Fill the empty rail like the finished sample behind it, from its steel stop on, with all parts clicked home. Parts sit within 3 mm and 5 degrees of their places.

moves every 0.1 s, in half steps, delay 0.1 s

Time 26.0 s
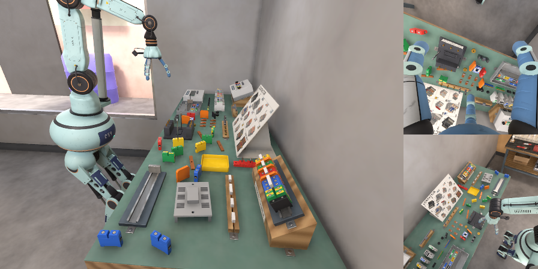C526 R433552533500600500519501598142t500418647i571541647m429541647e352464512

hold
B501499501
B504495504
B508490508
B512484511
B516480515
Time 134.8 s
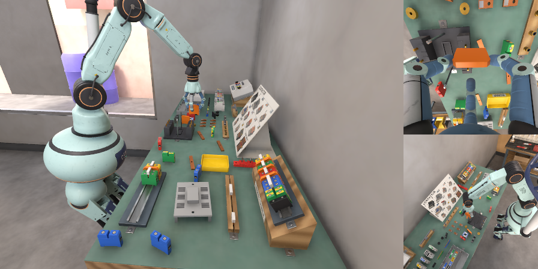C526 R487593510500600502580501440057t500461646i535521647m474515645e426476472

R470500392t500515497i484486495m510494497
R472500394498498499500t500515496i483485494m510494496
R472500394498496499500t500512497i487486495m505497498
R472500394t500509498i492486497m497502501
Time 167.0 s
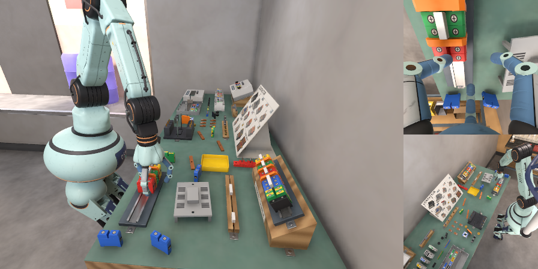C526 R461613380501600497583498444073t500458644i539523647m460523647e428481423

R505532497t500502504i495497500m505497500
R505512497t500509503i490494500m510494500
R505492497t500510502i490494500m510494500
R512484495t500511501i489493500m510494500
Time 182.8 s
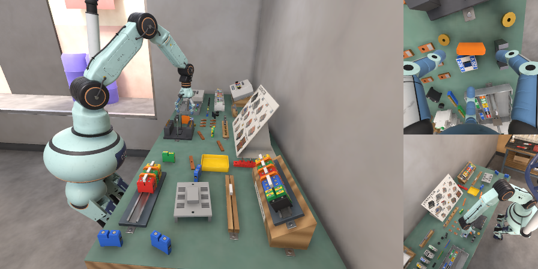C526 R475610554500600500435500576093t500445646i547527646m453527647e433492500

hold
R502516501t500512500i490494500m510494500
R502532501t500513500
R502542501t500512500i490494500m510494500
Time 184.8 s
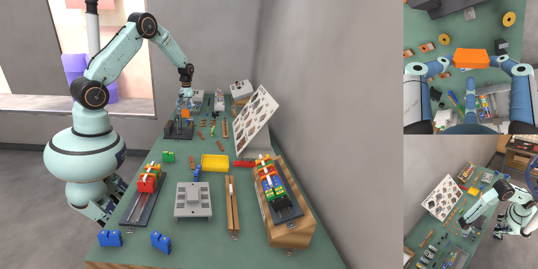C526 R476604554500600500435500576055t500461647i534521647m476514645e431489498

R492414446500524500500i495493499m497502501
R488416418500536500500t500509498i490490497m503499499
R487426401499544502500t500513497i484487495m509494497
R486450394499548502500t500515496i482485494m512493496
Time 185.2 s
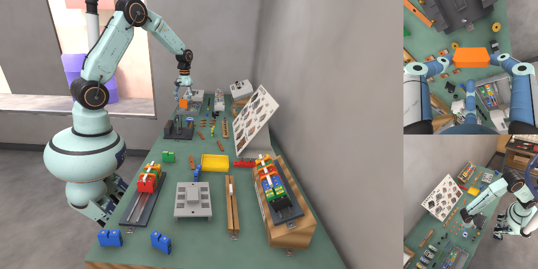C526 R474586540500600501453500588057t500461647i534521647m474515645e422476482

R486474394500548500500t500515496
R487490392499548502500t500512497i489485496m501500500
R485498390499550502500t500509498i494486497m495503502
R485502392499550502500t500507499i497488498m491505503
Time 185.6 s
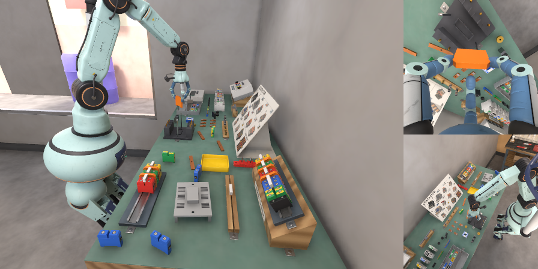C526 R471580517500600502487498599049t500462646i531523647m483510642e413469468

R485502392498548501500t500505499i498490499m492505503
R486500394498548501500t500505499i498492499m493504502
R487500392500548500500t500504499i497494499m495503501
R487500390500550500500t500507499i494492498m499500500
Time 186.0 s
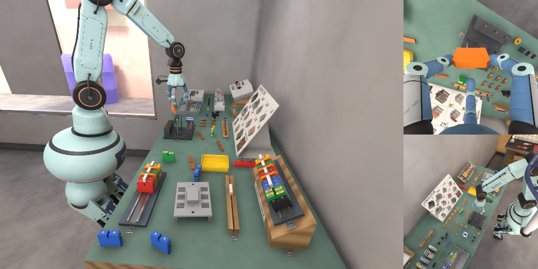C526 R467580494500600502524498597058t500461647i535521647m474515645e403466459

R487500392498548501500t500510497i488489496m505497498
R487500392498548501500t500515496i483486494m512493496
R487500392499550502500t500516496i482485494
R487502390499550502500t500514497i485484495
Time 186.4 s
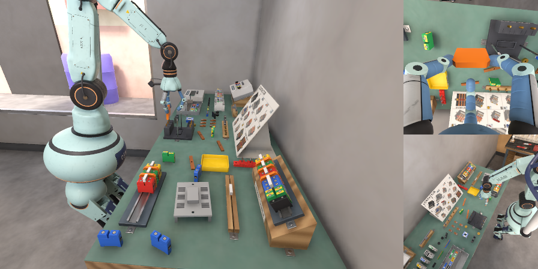C526 R464580470500600503557498582052t500462646i532522646m479512643e395464456

R487502392498548501500t500511498i491485497m499501501
R489500393498548501500t500508498i495486497m494504502
R489500393498548501500t500506499i497488499m491505503
R487500392498548501500t500505499i498491499m492505502
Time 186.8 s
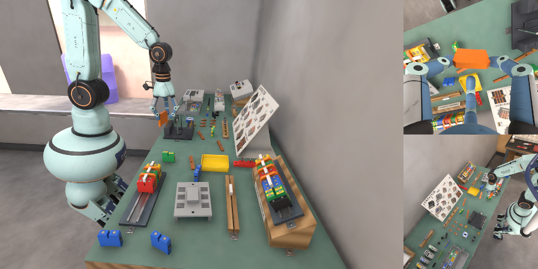C526 R461580447500600503583498556052t500461647i532522647m480512643e393464456

R487500390499548502500t500505499i497493499m493504502
R488500389499548502500t500505499
R487502390499550502500t500508499i492491498m501499500
R487500390498550501500t500512497i486488495m508495497
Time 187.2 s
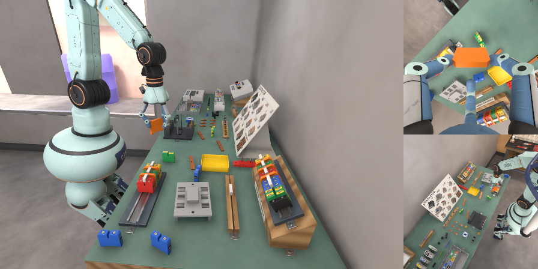C526 R458580424501600504597499523059t500461647i535521647m472516646e398465455

R487502390497548503500t500515496i482485494m512493496
R488506389499548504500t500514496i484486494m508495497
R490516389499548502500t500510498i491486497m501500500
R489534391498548501500t500507498i495487498m494503502
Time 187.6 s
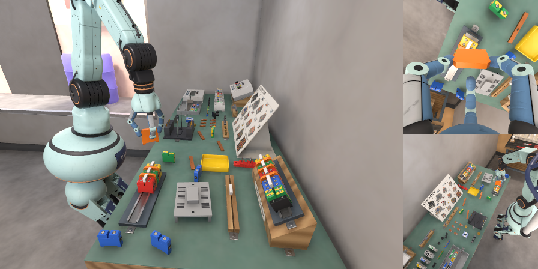C526 R455581400500600504599500486049t500462646i531523646m482510642e406467446

R489554393498548501500t500506499i498489499m492505503
R491568408499540502500t500505499i498491499m492504502
R493574427499530502500t500504499i498493499m494504502
R498576456498518501500t500506499i495493499m497502501
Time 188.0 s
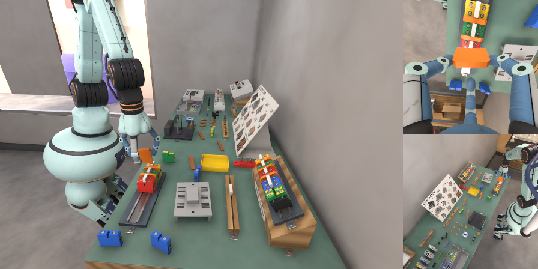C526 R452591382500600504591502458056t500461647i534521647m475514645e414471433

R499576481t500509498i490490497m503498499
R501570496498502499500t500514497i484487495m510494497
R502562501t500515496i482485493m512493495
R500540500i484485494m508495497
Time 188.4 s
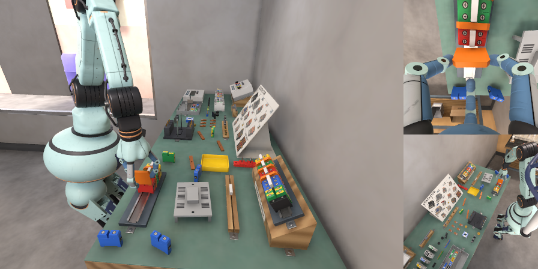C526 R452609376500600504587502450053t500462647i533522647m478513644e423480421

R500520500t500511497i490486496m499500500
R500508500t500508498i495487498m493504503
Rt500506499i498489499m491505504
Rt500505499i499491499m492505503
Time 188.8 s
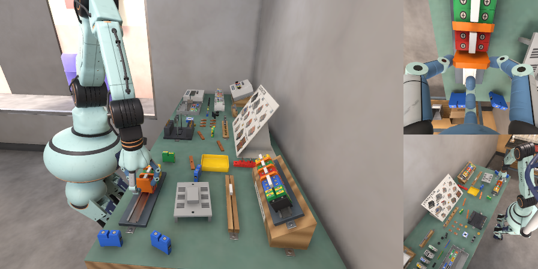C526 R452613376500600504587502450052t500461646i532522646m479512644e424481419

Rt500504499i498493499m494504501
Ri497494499
R499504502498504501500t500507499i491491498m501499500
R501510504498508501500t500512498i486488496m508496498
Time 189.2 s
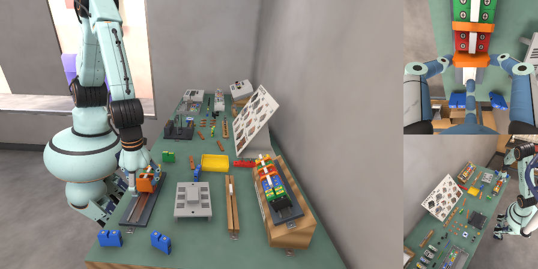C526 R452613376500600503587501450059t500461647i535521647m472516645e424481419

R500512506t500516496i482486494m512493496
R500512508m511494496
R500512506496500501500t500511497i489486496m502499499
R501510504492500500500t500508498i494486497m495503502
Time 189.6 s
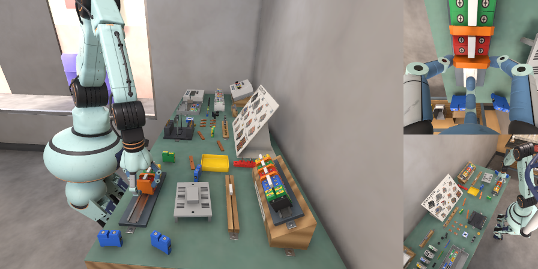C526 R452616377500600502585501447048t500462646i531523646m483510642e426482419

R501506504t500506499i497488498m491505503
Rt500505499i498491499m492505503
Rt500505499i498493499m493504502
Rt500506499i496491499m497501501
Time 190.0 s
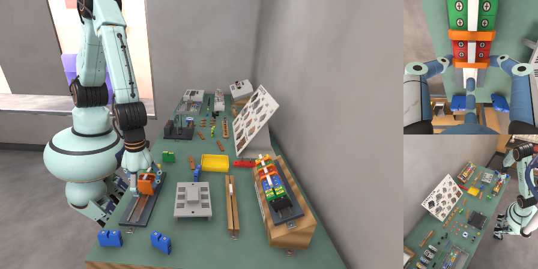C526 R452617378500600499585499447056t500461647i533522646m475515645e426481420

Ri495493499m501499500
Rt500502500i498498500
Rt500499500i501501500m501500500
Rt500497500i503501500m498502500
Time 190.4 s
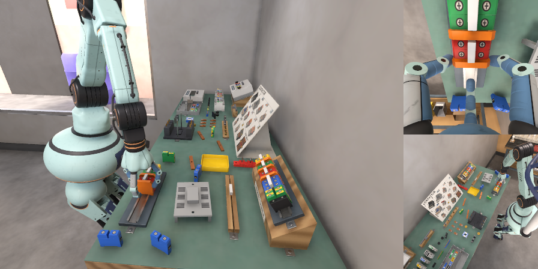C526 R452617378500600499585499447057t500460647i533522647m474515645e426481420

Rt500495500i505502500m495503500
Rt500491500i509503500m487508501
Rt500494500i506502500m488507501
Rt500497500i503500500m490506501
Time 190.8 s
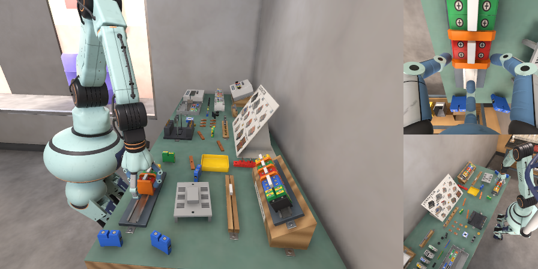C526 R452617378500600499585499447075t500452647i541525647m465521646e426481420

Rt500501500
Rt500501500
hold
R500498500m499500500
R501492498i500499500
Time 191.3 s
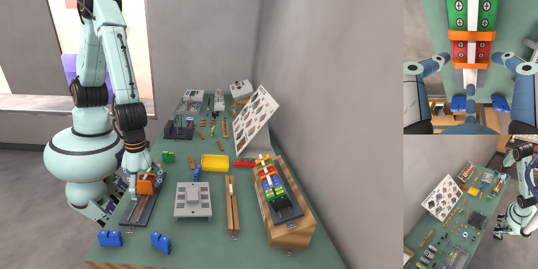C526 R452617378500600499585499447078t500453647i541524647m460523647e426481420

R499474498
R501458496499502498500
R509460496497504495500
R520472495496502493500
